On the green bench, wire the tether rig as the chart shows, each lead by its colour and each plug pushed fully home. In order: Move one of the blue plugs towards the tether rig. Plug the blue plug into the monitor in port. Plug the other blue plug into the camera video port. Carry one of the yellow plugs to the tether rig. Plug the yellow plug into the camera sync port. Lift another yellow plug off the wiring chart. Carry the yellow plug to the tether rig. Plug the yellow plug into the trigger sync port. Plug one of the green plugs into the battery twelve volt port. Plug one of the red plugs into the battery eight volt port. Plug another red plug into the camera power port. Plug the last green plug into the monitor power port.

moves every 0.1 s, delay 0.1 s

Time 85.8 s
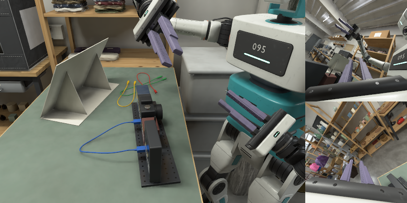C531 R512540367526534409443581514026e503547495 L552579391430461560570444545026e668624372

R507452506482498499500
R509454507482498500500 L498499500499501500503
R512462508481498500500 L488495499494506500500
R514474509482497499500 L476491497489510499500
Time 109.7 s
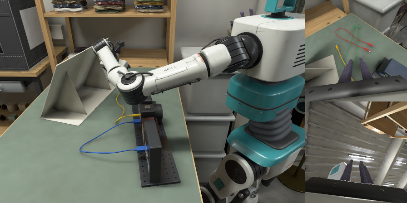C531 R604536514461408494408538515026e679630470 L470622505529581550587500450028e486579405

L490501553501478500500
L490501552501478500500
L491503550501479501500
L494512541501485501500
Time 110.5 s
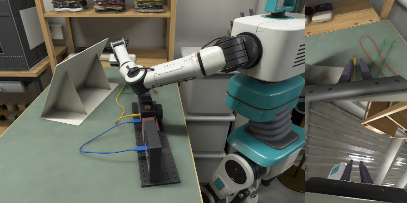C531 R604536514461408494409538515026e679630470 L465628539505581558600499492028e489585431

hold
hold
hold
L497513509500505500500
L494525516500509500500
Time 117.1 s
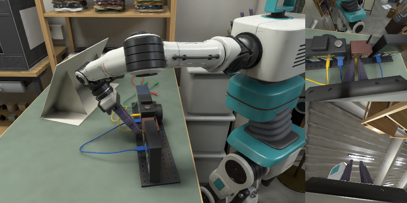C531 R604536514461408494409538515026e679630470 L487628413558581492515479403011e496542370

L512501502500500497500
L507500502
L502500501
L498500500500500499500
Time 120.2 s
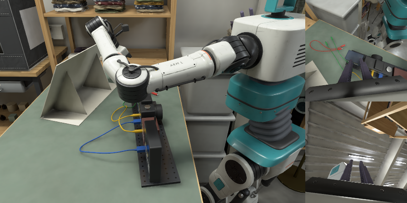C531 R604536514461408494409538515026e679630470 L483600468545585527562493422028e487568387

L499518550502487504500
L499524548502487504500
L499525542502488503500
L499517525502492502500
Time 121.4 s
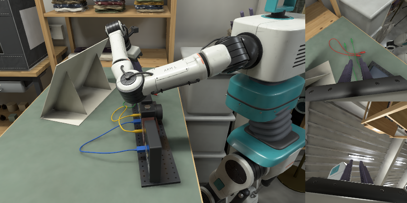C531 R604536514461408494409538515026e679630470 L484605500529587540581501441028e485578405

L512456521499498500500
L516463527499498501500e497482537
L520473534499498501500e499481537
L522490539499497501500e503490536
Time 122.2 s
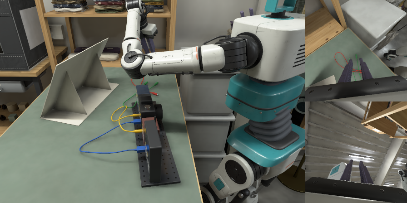C531 R605536514461408494408538515026e679630470 L499594526525589538585499447028e486571435

L508550514
L508549515500498500500
L508549514499498501500
L508544513
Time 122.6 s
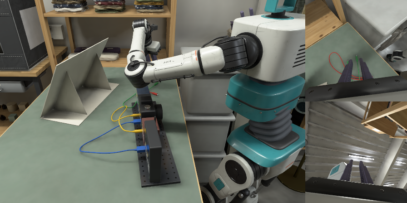C531 R604536514461408494409538515026e679630470 L503616532523590538586500450028e488580435

L507537512500499500500
L503521507
L501506502
hold
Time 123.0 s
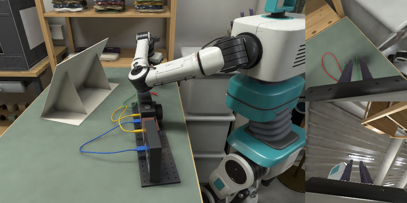C531 R604536514461408494409538515026e679630470 L505629536522590538587499451028e491586438

hold
L501514502
L502527503
L503526502500501500500
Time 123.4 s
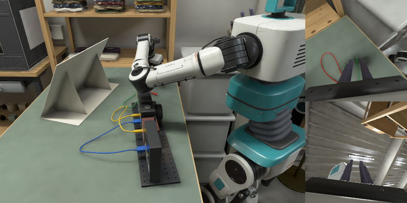C531 R604536514461408494409538515026e679630470 L506633536522590538587500451028e492587437

L501517501
L500509500
hold
hold
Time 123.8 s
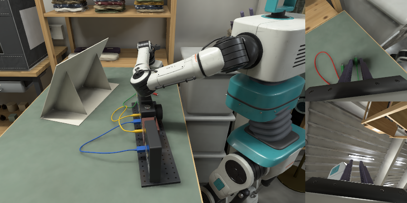C531 R604536514461408494409538515026e679630470 L506639537522590538587500450028e493590437

L500500500500500500472
hold
hold
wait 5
L500485500
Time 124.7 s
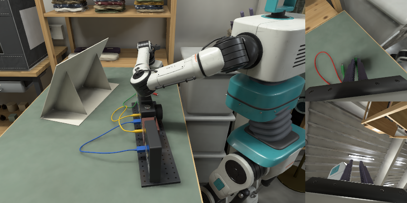C531 R604536514461408494409538515026e679630470 L506639537522590538587500450010e493590437

L499469500
L496459497501502501500
L493457494501504501500
L488454491500507501500
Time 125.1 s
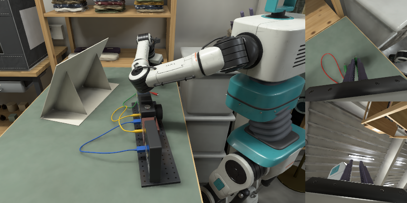C531 R604536514461408494408538515026e679630470 L505628536522590538586501449010e491586438

L485452489500509501500
L484450487501509501500
L484451486501509502500
L481453485501510502500
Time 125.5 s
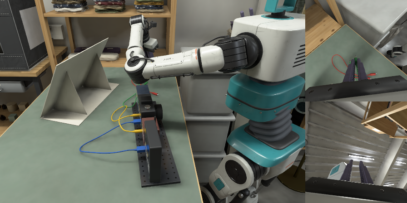C531 R604536514461408494408538515026e679630470 L499607532525590537579503439010e488576438

L477457482501510502500
L470466477502510502500
L464477472502510502500
L460488469501510501500e494484483
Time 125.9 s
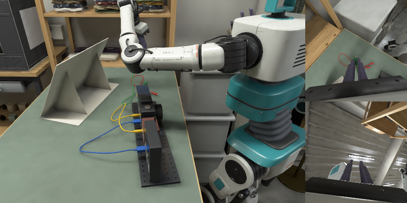C531 R605536514461408494408538515026e679630470 L489589523527590535569507428010e485566436

L458496468501510501500e495487483
L458500468502509502500e495487482
L459501467502509502500e496487485
L464500461501509502500e497490484
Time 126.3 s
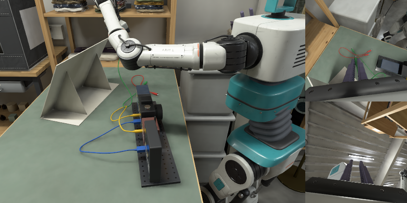C531 R604536514461408494409538515026e679630470 L471585510531589533557510419010e483560429

L472501456501510502500e496491478
L482502451502510502500e497496466
L492506449502510501500
L497520455501510501500
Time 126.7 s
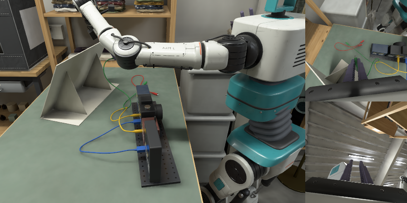C531 R604536514461408494409538515026e679630470 L458586491534589531545514412010e481556418

L499534463501510501500
L500543471502510500500
L499547476502509500500
L499549478502509500500
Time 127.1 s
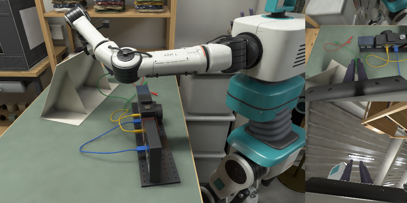C531 R604536514461408494409538515026e679630470 L458599474537588528531517406010e482561403

L500548478502509501500
L503545481501508501500
L509539485501507501500
L517528493
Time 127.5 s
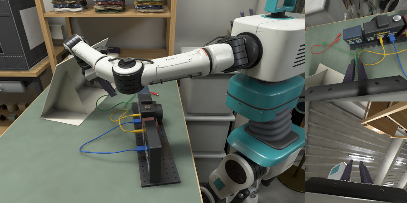C531 R604536514461408494409538515026e679630470 L458620464540588526518520404010e484565395

L521516500
L515507502
hold
hold
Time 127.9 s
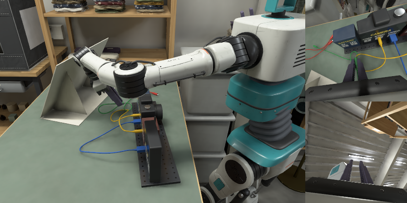C531 R605536514461408494408538515026e679630470 L465628463540588525514521403010e486565389

hold
L510499501
L520499502500500501500
L522499502
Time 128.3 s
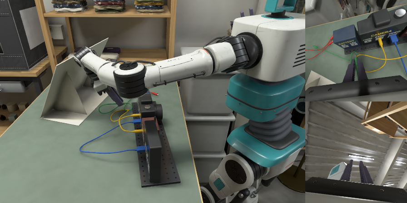C531 R604536514461408494409538515026e679630470 L467628463540588525514521403010e486565388

L520500502
L515500502500500500500
L511500502
L508500502
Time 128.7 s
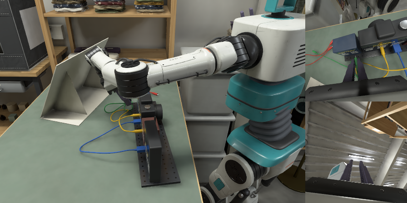C531 R604536514461408494408538515026e679630470 L475628464539589525514521403010e488562383

L507500501
L507500501
L507500501
L506500501
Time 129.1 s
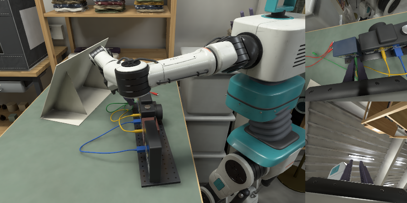C531 R604536514461408494409538515026e679630470 L478628465539589525514521403010e488561382

hold
hold
L508500502500501497500
L512500502501501495500
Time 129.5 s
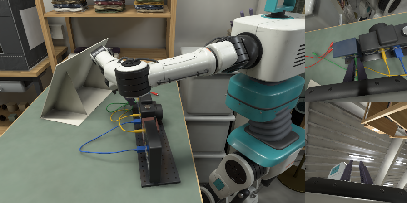C531 R604536514461408494409538515026e679630470 L479628465538589525515521403010e488561382

hold
L510500502
L503500501499501500500
L497499500499501501500
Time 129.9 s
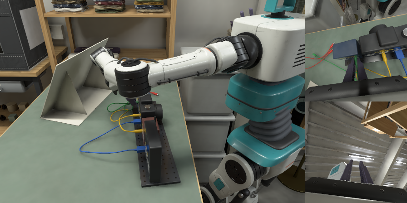C531 R604536514461408494409538515026e679630470 L480628465540588525515521403010e489561382

L496499500500500501500
hold
hold
L497499500
L498499500500499501511
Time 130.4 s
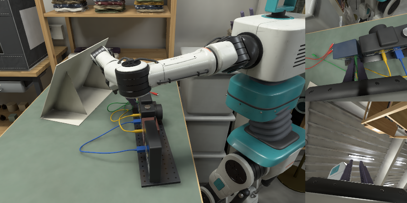C531 R605536514461408494408538515026e679630470 L480628465540588525514521403010e488562382

L499499500
hold
hold
hold
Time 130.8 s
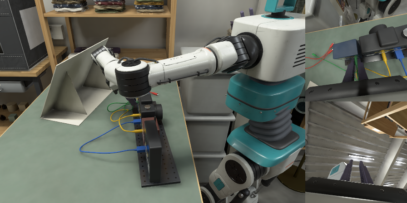C531 R604536514461408494409538515026e679630470 L480628465539589525515521403021e488561382

hold
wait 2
L492489497
L485477496500499500507
L490468501498489501500
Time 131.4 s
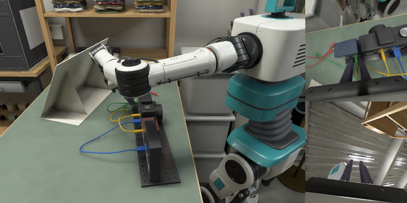C531 R604536514461408494409538515026e679630470 L477625464539589525515521403021e488561382

L499465509496479502500
L504464513495474503500
L505463515495473503500
L506463516495472502500
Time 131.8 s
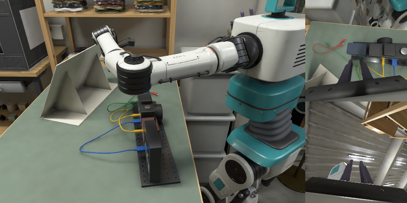C531 R605536514461408494408538515026e679630470 L477609468527592530544516411028e489558380

L507464516495472502500
L508465515496472503500
L509467516496472502500
L511474520495472501500
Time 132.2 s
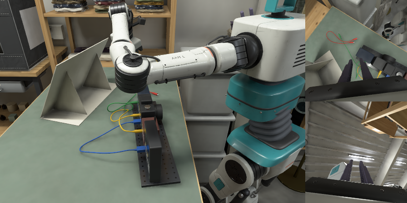C531 R604536514461408494408538515026e679630470 L480593475509594532576514436028e487558384

L513482524494472500500
L517490528494472500500e489501548
L520497530495472499500e493492547
Re501498499 L520504529495472499500e496486540
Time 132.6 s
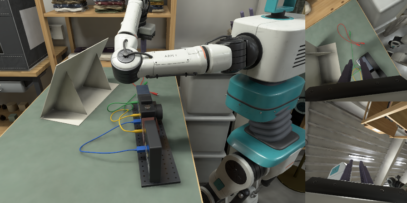C531 R604536514461408494408537515026e679631470 L486587486496597524595510472028e482560403

L518512526495472498500e498485535
L515521522496472497500e499494529
L513528518497472496500e501502523
L512535515497472495500e502510520
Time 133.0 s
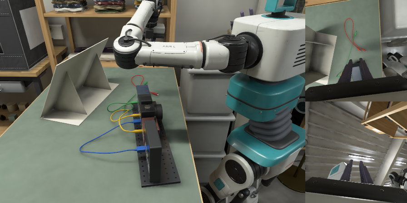C531 R604536514461408494408538515026e679630470 L494593497492599514599507513028e481555419

L511538513497472495500
L511539513497472495500
L510539513497472495500
L511539513497472495500
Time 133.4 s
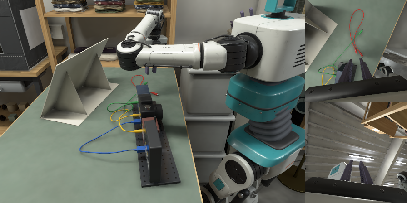C531 R604536514461408494408538515026e679630470 L499610502495600505585501553028e483560428

L510539512497474496500
L508538509498480497500
L505534505499488498500
L502521502500495499500
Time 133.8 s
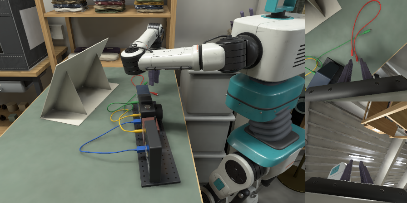C531 R604536514461408494409538515026e679630470 L503627507500600500561500579028e485568434

L500507501
hold
hold
L502506499500499500489
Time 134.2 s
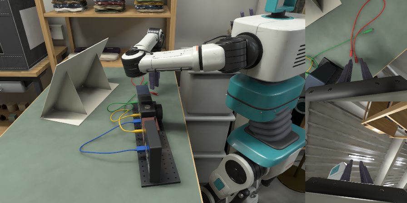C531 R604536514461408494409538515026e679630470 L503630507500600500560500580028e486570435

L504514498
L505517498500499500500
L505516499
L503514500500499500500
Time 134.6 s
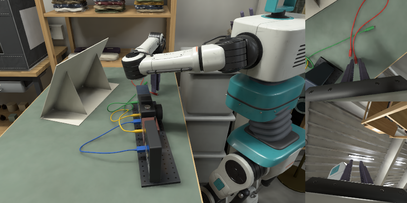C531 R604536514461408494409538515026e679630470 L505636507500600500558500581017e486572434

L499512501
L496508503
L495505504
L496501503
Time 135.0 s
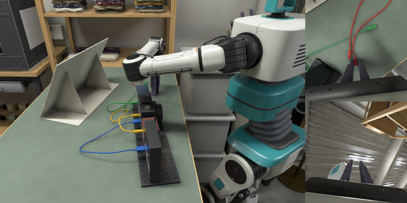C531 R604536514461408494409538515026e679630470 L504640507500600499558500582017e486575434

hold
hold
L500500500500500500483
hold
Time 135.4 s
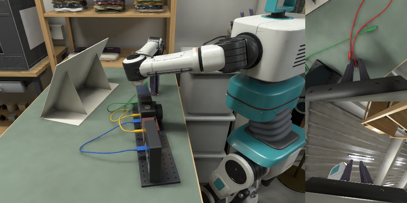C531 R604536514461408494409538515026e679630470 L503641508500600500558500582017e487575435

hold
hold
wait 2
L500485500
L499469500
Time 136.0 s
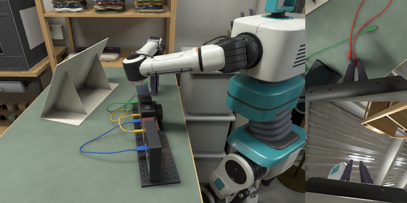C531 R604536514461408494409538515026e679630470 L503641508500600500558500582011e487575435

L492459498500497501500
L485457496498494501500
L478455494497492501500
L472455493497490501500e497473501
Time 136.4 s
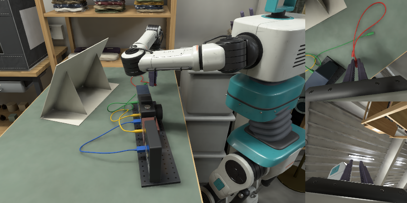C531 R604536514461408494408538515026e679630470 L500624507499600499554501584011e485568435

L467457492497489501500e496463497
Re500501501 L462462491497489502500e497460495
L455473489497488502500e499471494
L450483488497488501500e500485498
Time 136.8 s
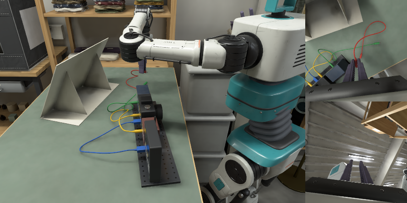C531 R604536514461408494408538515026e679630470 L486606504498600495540506592011e484554434

L447492486497488501500e501492500
L450498483497489502500
L467500470497488503500
L488501456496487502500e493499467
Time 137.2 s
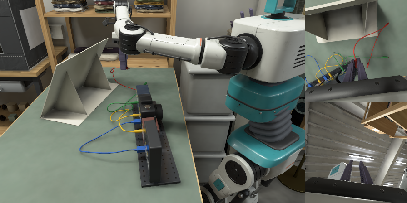C531 R604536514461408494409538515026e679631470 L464601497499599490523510597011e484549433

L506507450496487501500e494498455
L517515451496488500500
L520526457496489499500
L518535463496489499500
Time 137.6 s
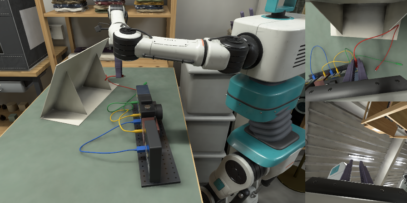C531 R604536514461408494409538515026e679631470 L464604477499599485503516599011e482549415

L516542466497489499500
L514540470497490499500
L509524481498494499500
L503508494
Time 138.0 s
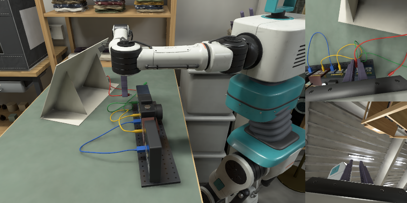C531 R604536514461408494409538515026e679631470 L471621462502598480487520597011e482555402

hold
hold
hold
L501502505
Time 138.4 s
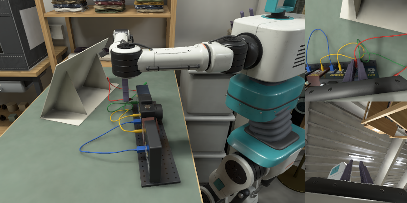C531 R604536514461408494409538515026e679631470 L472623460503598479486521597011e483556400

L502504509
L502505511
L502505511
L502505511
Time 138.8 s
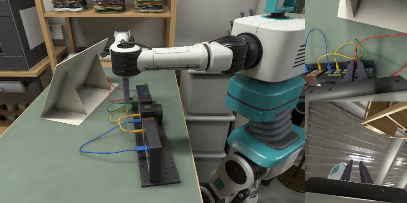C531 R604536514461408494409538515026e679631470 L472624463503598479486521597011e482556403

L502505511
L502505511
L502505511
L502504510
